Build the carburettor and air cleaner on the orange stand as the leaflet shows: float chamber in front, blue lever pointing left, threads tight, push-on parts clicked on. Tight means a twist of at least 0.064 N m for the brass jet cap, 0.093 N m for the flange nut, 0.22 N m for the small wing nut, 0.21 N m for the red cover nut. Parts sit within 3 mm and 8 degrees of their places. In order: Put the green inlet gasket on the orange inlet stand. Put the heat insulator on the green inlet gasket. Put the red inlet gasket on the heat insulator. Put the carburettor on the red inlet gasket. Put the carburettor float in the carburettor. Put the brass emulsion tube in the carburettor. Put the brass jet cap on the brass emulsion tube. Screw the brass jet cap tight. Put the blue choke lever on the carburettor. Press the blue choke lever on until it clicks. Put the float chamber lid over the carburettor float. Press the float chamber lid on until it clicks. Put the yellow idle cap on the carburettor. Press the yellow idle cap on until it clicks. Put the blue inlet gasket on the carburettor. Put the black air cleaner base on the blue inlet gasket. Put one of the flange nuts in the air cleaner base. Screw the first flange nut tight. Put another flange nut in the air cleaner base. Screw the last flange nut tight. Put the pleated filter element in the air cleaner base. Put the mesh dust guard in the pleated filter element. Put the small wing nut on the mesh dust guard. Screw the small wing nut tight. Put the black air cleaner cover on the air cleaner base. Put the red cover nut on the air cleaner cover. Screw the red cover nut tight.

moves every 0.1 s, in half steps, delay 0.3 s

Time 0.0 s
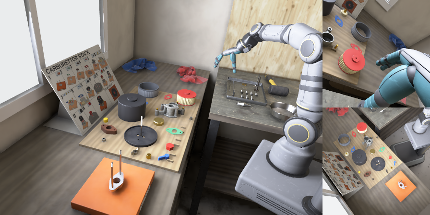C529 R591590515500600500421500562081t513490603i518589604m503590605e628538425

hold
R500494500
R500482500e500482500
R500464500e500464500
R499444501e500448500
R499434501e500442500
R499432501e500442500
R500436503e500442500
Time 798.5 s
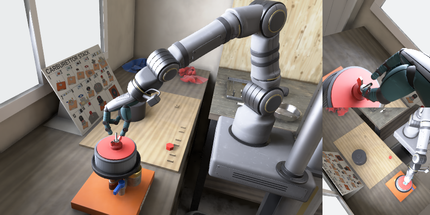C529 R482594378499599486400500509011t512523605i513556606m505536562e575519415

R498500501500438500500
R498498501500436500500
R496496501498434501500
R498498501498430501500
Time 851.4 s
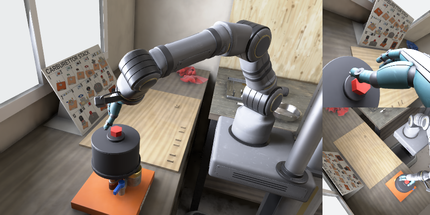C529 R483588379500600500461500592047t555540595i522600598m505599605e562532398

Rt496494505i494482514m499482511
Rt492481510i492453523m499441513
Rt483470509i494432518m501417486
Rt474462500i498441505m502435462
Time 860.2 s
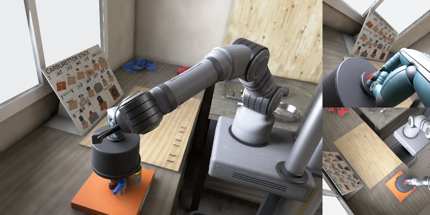C529 R482593373490597524462474589000t517537568i515537604m505537562e559541388

R475500525
R480500531i500501500
R491498538
R503498540i499503501
R516498537i499505502
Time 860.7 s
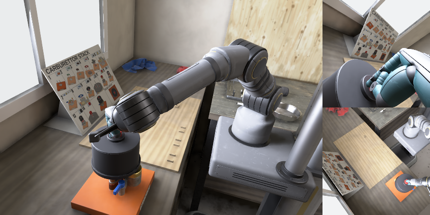C529 R479593374490597524462474589000t517536568i515536603m505537562e558541388

R529498530
R538498520i499504501
R541498505i499503501
R538500494
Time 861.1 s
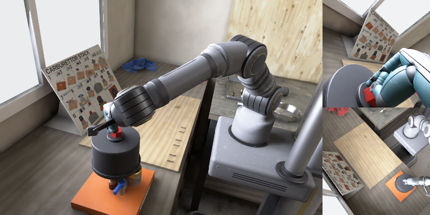C529 R478593380490597524462474589000t517536568i515537604m505537562e559539390

R534500482
hold
R513498489
hold
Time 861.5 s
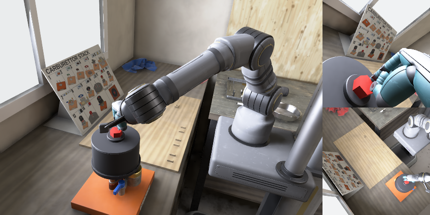C529 R483593382490597524462474589000t517537568i514543606m505537562e563534392

Ri500497499
Ri500496499
R500500500i501495498
Ri501494498
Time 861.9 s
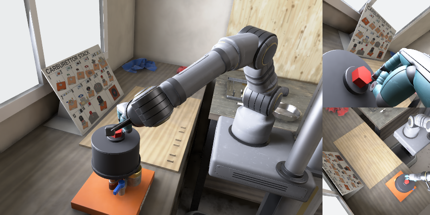C529 R486593380490597524462474589000t517537568i513546606m505537562e564534392

R500500496i501494498
R501500491i501493498
R500498485i501492498
R500498483
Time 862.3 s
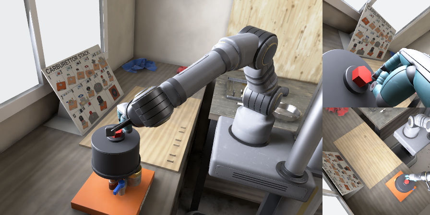C529 R487593379490597524462474589000t517537568i514545606m505537562e564534392

R497500482
R494500485i501493498
R490500487
R489500489
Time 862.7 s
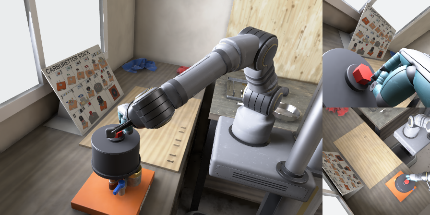C529 R487593378490597524462474589000t517537568i514541605m505537562e564535391

R487500490i500499499
R488500492
R487498494i499503501
R487498494i499504502
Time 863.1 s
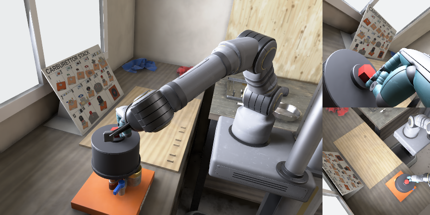C529 R486593375490597524462474589000t517537568i516534602m505537562e563536390

R486498497
R484500498i500502501
R485500500i500503501
R484498504i500501500
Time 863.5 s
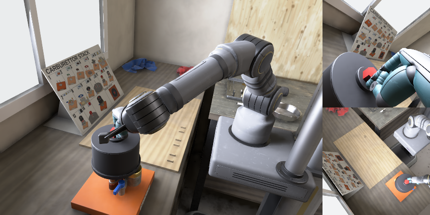C529 R484593374490597524462474589000t517537568i515536603m505537562e561538388

R486500508
R485500510
R485500510
R485498512i499504502
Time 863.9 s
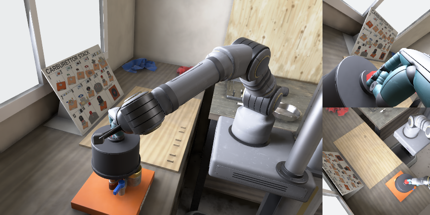C529 R482593373490597524462474589000t517537568i515538603m505537562e560540388

R487498516
R489498517i499505502
R492498518
R495498519i499507502
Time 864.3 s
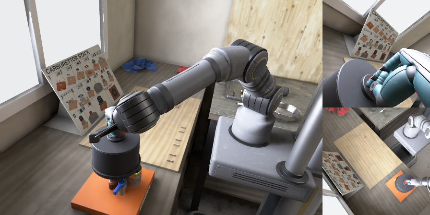C529 R480593374490597524462474589000t517537568i515535602m505537562e558542388

R497498520
R500498522i498507503
R504498520i498507503
R504500520
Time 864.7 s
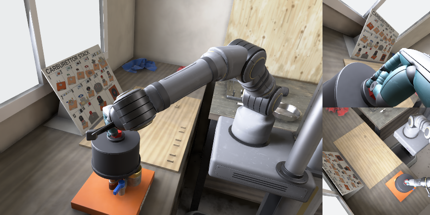C529 R478593376490597524462474589000t517537568i515536603m505537562e558541389

R505500519i499505501
R507500519i499504501
R511498517
R515498516
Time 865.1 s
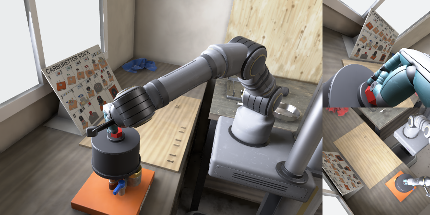C529 R478593378490597524462474589000t517537568i514541605m505537562e558540390

R516498513
R517498511i499503500
R516498507i500499500
R515500505i500498500
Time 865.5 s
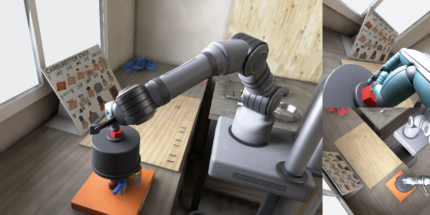C529 R479593381490597524462474589000t517537568i514542605m505537562e560538391

R517500504
R518498502i500497499
R517500500
R517498495
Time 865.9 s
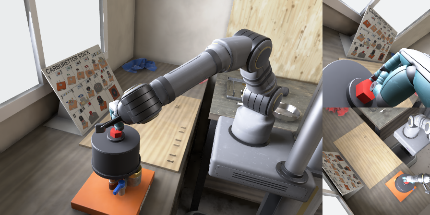C529 R481593382490597524462474589000t517537568i514543605m505537562e561536392

R517498493i501496499
R517498489
R513500489i501495498
R510500487i501495498
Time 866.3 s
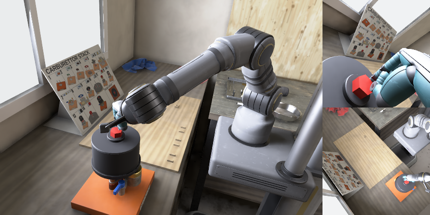C529 R483593382490597524462474589000t517537568i514543606m505537562e563534392

R508500486i501494498
R507500484i501495498
R504500483
R503500481
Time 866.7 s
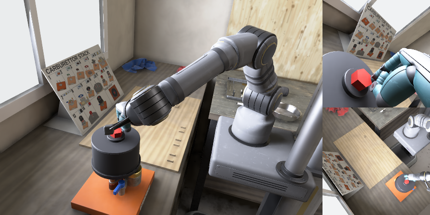C529 R486593381490597524462474589000t517537568i514543605m505537562e564534392

R501500480i501491497
R498498479i501489497
R494498479i502486496
R499500503500500500500
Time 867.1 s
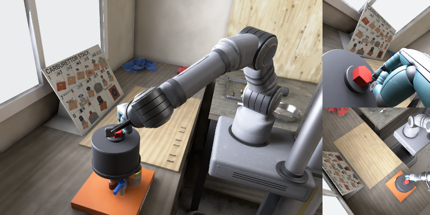C529 R487593379490597524463474589000t517537568i514547606m505537562e564534391

hold
Ri503483495
Ri503485495
Ri503484494
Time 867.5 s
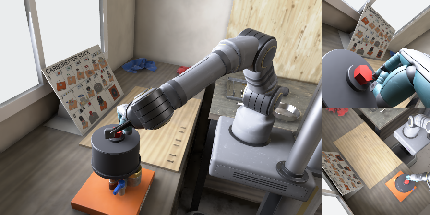C529 R487593378490596525463474589000t517537568i513550607m505537562e563535390

Ri503484493
Ri502484493
R503500497498496501500i503485493
R504498499498494501500i503485493
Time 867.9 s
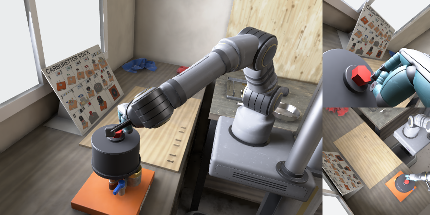C529 R487593379490596525464473589000t517537568i515543606m505537562e564535391

R504492499i503485493
R501486497
R501476502i500501501
R501470504i499505503
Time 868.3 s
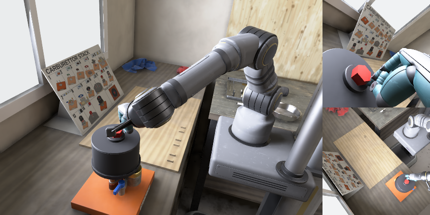C529 R487593379490596524463474589000t517537568i515538604m505537562e564534392

R501474504i499505503
R499482503
Ri499502501
Ri499503501
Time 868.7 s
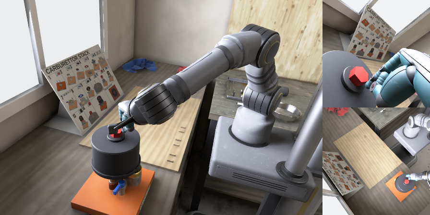C529 R487591379489597524461474588000t517536568i516534602m505537562e565533392

Ri499503501
hold
hold
Ri500502501
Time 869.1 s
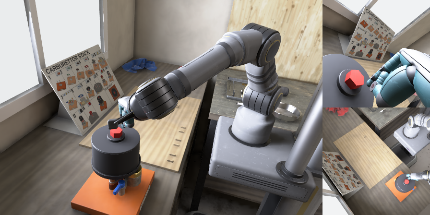C529 R487588379489597524461474588000t517537568i515538604m505537562e566532393

Rt500501507i499511503m500500505
Rt498491527i498527505m499504522
Rt496469536i503541502m499524538
Rt496455527i504536499m500545535
Rt498464512i506527496m500542521
Rt499478500i504515496m501530505
Rt500490498m501516500
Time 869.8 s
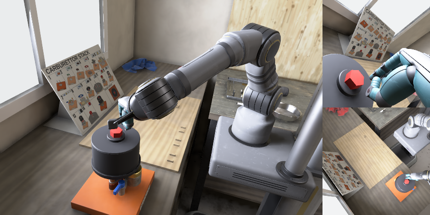C529 R487588379489597524461474588009t515530593i514561608m504540585e566532393

hold
hold
hold
R499498503497492499500t500505501i500501500m500498500
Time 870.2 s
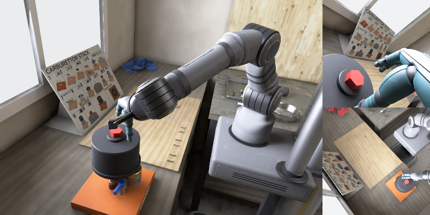C529 R487588379489597524461474588080t513492604i519585606m505585605e566532393

R497496503495484498500t500511501i500495500m500492500
R494494502492476497500t500515501i500490500m500488500
R493494503491468495500t499513500i501490499m500488500
R490492502491460493500t499511500i501491499m500488500
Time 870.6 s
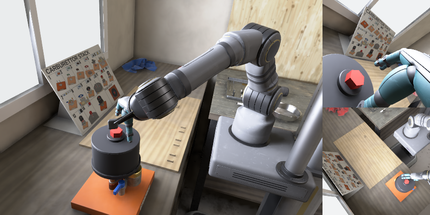C529 R487588379489597523460474588081t513492604i520585606m505588605e566532393

R488492503489454494500t500505500i500490500m500488500
R486490501488448492500t500507500i500494500m500495500
R486490501487444490500i500495500m500495500
R483492500489442487500t500503500i500499500m500499500
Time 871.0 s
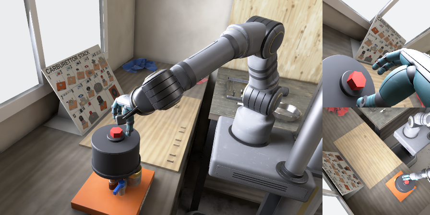C529 R486588379489598517445480581052t512508605i520572605m505573605e568528397

R483494500489442487500t500506500i500497500m500496500
R486500501490444487500t500500499i500499500m500499500
R488506503491446488500t500504500i500497500m500497500
R493508503493450488500t500499500i500499500m500499500
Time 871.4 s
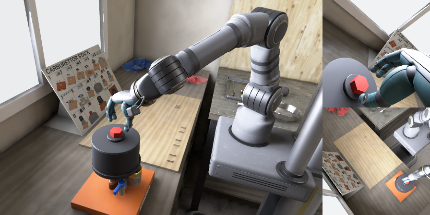C529 R484587378491599508422488562042t513513605i520567605m505567605e572524403

R493510503494456490500t500499500
R495508504496464491500t500498500
R497506503497472493500
R499504503499482496500
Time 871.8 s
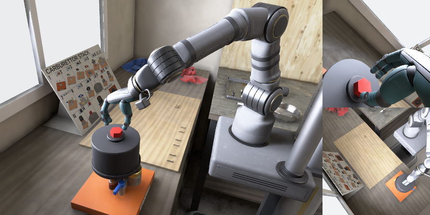C529 R482587378496600502407496538037t513515604i520564605m505565605e574521409

hold
hold
hold
hold
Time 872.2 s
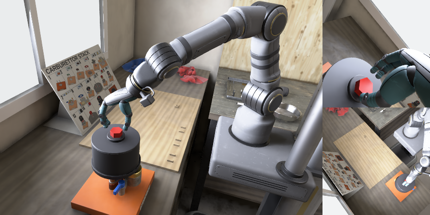C529 R482589378500600500403500523038t513514604i520564605m505565605e574521411

R499504503499502498500
R501508502499504498500
R501518502499506498500
R501522502
R501522502
R499518503
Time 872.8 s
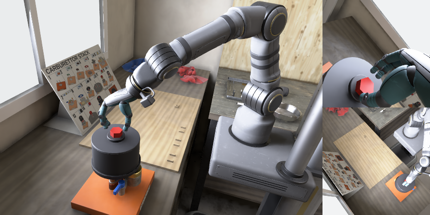C529 R482589378500600500403500523038t513514604i520564605m505565605e574521411

hold
hold
R501502502
Rt500503500i500497500m500497500
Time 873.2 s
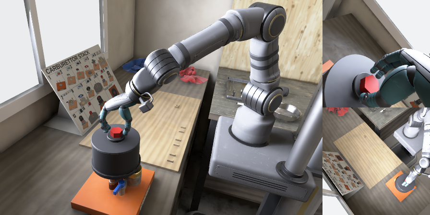C529 R482592378501600500403501525038t513514604i520564605m505565605e573521410

Rt500505500i500495500m500495500
Ri500495500m500495500
Rt500504500i500495500m500495500
Rt500504500i500495500m500495500
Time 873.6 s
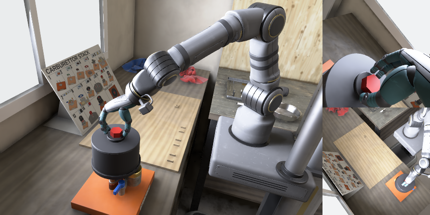C529 R482593378501600500403501525038t513514604i520564605m505564605e573521410

Rt500504500i500495500m500495500
Rt500504500i500500499m501500500
Rt500503499i499497499m500498499
Rt501509498i499494499m500495498
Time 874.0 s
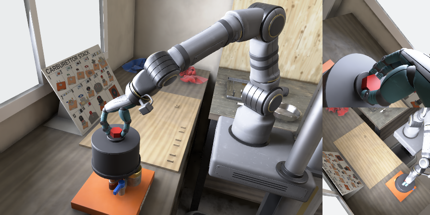C529 R482593378501600500403501525027t513519604i520558606m505558605e573521410

Rt501514496i499491498m499491497
Rt501515496i499491498
Rt501515496i499490498m500491497
hold
hold
Ri498492498
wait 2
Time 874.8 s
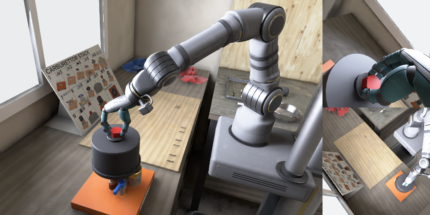C529 R482593377501600500403501525023t513521604i520556606m506557605e573521410

R501498502500506500500t502519494i498490497m499490496
R501498502500516500500
R501498504500526500500
R500498504500532500500t503519494m500489496
R500498504500536500500
R501498504500538500500
R501498504500538500500
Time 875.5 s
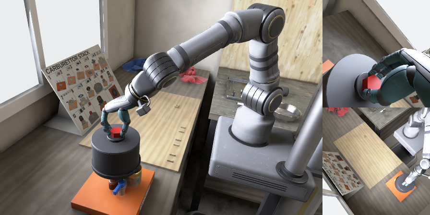C529 R482593377501600500405501533022t511522604i520556606m505557605e572522409

R501498504500538500500
R501498504500538500500t507519494
R501498504500538500500
R501498504500532500500
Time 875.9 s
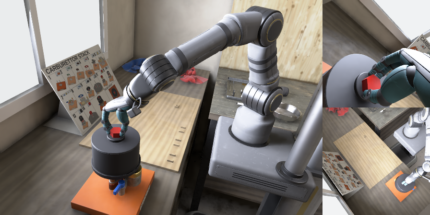C529 R482593377501600500413501550023t510522604i520556606m506558606e571523406

R501498504500522500500
hold
hold
Rt508520494m498487495
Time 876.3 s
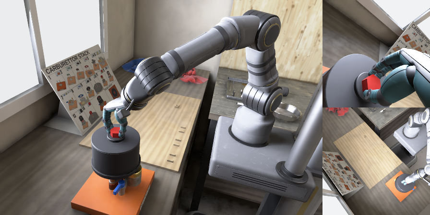C529 R482593377500600500424501565023t510522604i520556606m506558606e568526403

hold
hold
R501498504500508500500t509521493i498489497
R501498504500518500500
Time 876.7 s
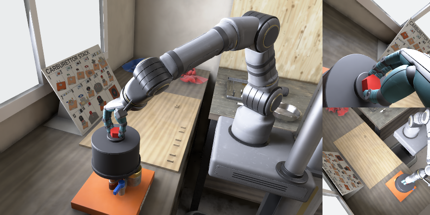C529 R482593377500600500426501567023t510522604i520556606m506558606e568526402

R501498504500528500500t509522493
R501498504500534500500
R503498503500530500500t510522493
hold
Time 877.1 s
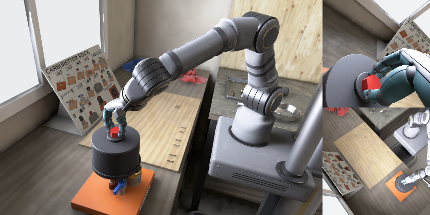C529 R481593378500600500429501570023t511522604i520556606m505558606e567527402

R503498503500512500500
hold
hold
hold
